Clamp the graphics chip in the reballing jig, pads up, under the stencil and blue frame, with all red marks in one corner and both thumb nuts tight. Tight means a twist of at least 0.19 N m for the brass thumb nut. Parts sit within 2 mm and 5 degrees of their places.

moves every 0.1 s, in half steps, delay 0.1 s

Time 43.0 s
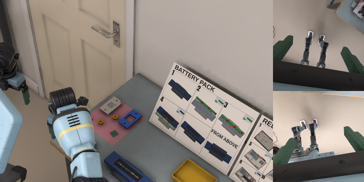C547 R447813482499600499591500459110e472774411 L389822542500600499591500458110e320803548

hold
B504501500
B515503500
B529507500
B542510500
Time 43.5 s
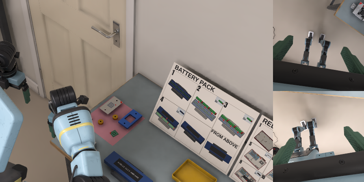C547 R447812485499600500591500459110e473774413 L389821545500600500591500458110e320803550

B552512500
B557512500
B557512499
B553512499
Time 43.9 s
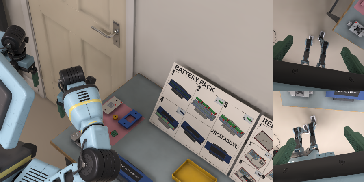C547 R453813509499600499591500459110e477774435 L395822569500600499591500458110e325803571

B545510500
B533508500
B519504500
hold
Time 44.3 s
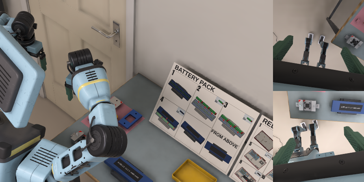C547 R457813528499600499591500459110e481774455 L399823588500600499591500458110e329803592

hold
hold
hold
hold
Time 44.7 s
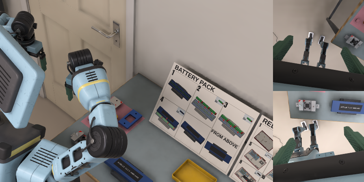C547 R457812526499600499591500459110e482774456 L399822586500600500591500458110e329802593

hold
hold
hold
hold
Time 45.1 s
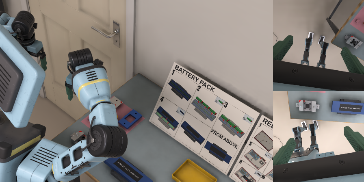C547 R457813527499600499591500459110e482774456 L399822587500600499591500458110e329803593

E500501
E494514
E483540
E471566
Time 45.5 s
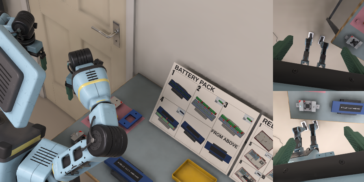C547 R457813527499600499591500459110e482774456 L399822587500600499591500458110e329803593

E466578
E471566
hold
hold
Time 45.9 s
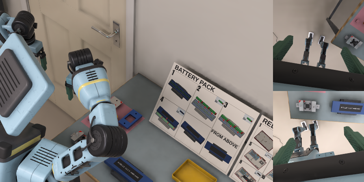C547 R457813527499600499591500459110e482774456 L399822587500600499591500458110e329803593

hold
hold
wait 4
R503500499500502500500
R508500498502504501500
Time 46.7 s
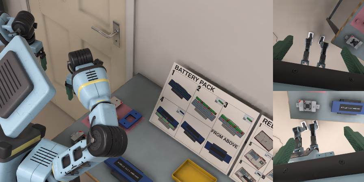C547 R457813527499600499591500459110e482774456 L399822587500600499591500458110e329803593

R515498495502508501500
R521498491502510501500e504506481
R528500488504514500500
R533500487506516501500e505512471
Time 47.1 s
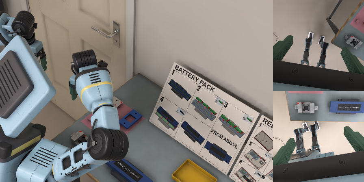C547 R460812526499600501588502453110e483775454 L399822587500600499591500458110e329803593

R539502483505520503500
R543502481505522503500e508518466
R548506477504524505500e508520461
R550508473506526506500
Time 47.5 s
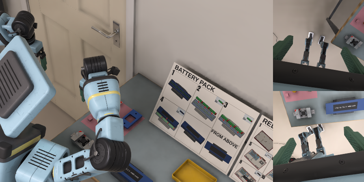C547 R469813522497600506580506440110e485778447 L399822587500600499591500458110e329803593

R553512472506528506500e512530459
R554518471505528507500
R554522471506530510500e515540458
R554528471505530512500e514542460
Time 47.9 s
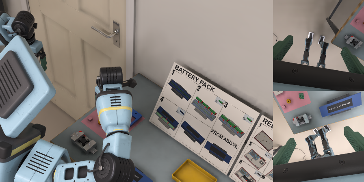C547 R481816516492599511565513425110e488785438 L399822587500600499591500458110e329803593

R552532470505528512500e516548461
R548540472504528514500
R543546476503528515500e519558471
R539552481502526517500
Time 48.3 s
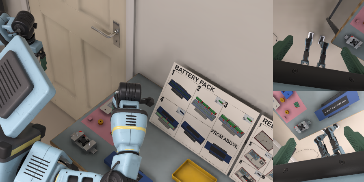C547 R492824510485597517545522414110e492797429 L399822587500600499591500458110e329802593

R531556486500524516500
R525560493497520517500
R518564501497518517500e523562500
R514564508497516517500e527570506
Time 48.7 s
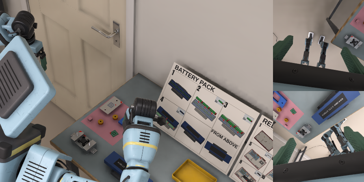C547 R498836507475595521526527407110e496810425 L399822587500600499591500458110e330803593

R505564515496514516500e526566515
R497566521491510516500e526560524
R490564529490508513500e525556533
R485560535491506511500
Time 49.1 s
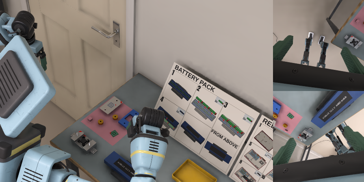C547 R499851511466592519514525404110e502824428 L399822587500600500591500458110e329802593

R478554538491502508500
R476548546494496506500
R474538557499488502500e523538561
R474532561501482498500e518522565 Le500500500
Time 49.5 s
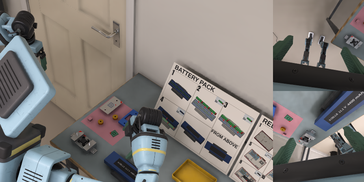C547 R494862521460591514513521403110e507835438 L399822587500600499591500458110e329803593

R471526562501480494500
R466520568501478489500e515506578
R468510565502480488500e510488570
R472514553500482488500e506488561
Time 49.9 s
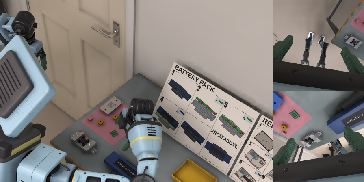C547 R488867534463593509528520406110e510839453 L399822587500600500591500458110e329802593

R473510547499482486500e504486562
R477506544500482484500e501480558
R479504541500484484500e499476555
R484502537500486484500e497474549
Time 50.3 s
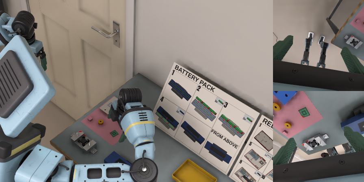C547 R482870544473596504543516411110e511835467 L399822587500600499591500458110e329802593

R486498533499488481500e495470545
R489498528499488481500e493470540
R491496525500490484500e492470534
R494498522499492486500 Le500504500
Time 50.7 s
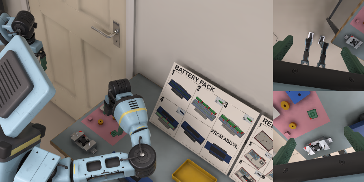C547 R480869551486599501553508416110e510829477 L399822587500600500591500458110e329802593

R496498519499492486500e492476526
R498496512500494488500 Le503504499
R499490513501496489500e493470512
R500502507498496492500
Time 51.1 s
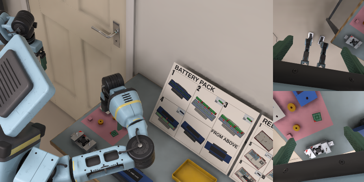C547 R479869555495600500558503418110e509825483 L399822587500600499591500458110e329801593

hold
R499502502499498497500
hold
R500500500
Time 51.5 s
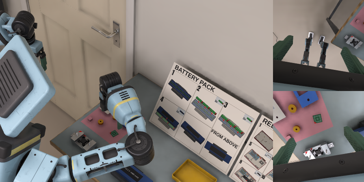C547 R479868556499600499559500419110e508822485 L399822587500600499591500458110e329802593

hold
hold
R500514500500500500460
R501528503500502500460e501504498
R503538502500502500460
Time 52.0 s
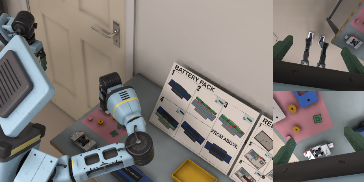C547 R479869556499600500559500419108e508823485 L399822587500600499591500458110e329802593

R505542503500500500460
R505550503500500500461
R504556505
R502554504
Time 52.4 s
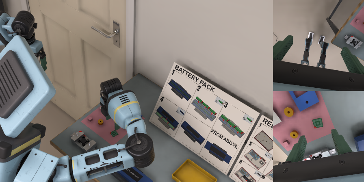C547 R480879557499600499559500419050e508826485 L399822587500600499591500458110e329802593

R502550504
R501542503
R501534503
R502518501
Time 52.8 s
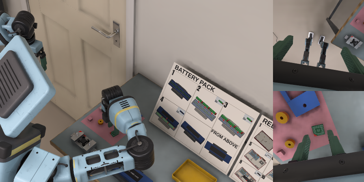C547 R480889557499600499559500419040e509830486 L399822587500600499591500458110e329802593

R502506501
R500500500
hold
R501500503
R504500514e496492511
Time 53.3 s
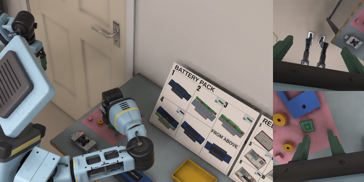C547 R480892558499600499559500419040e509831486 L399822587500600499591500458110e329802593

R506500526
R507504532
R507508527
R505508519
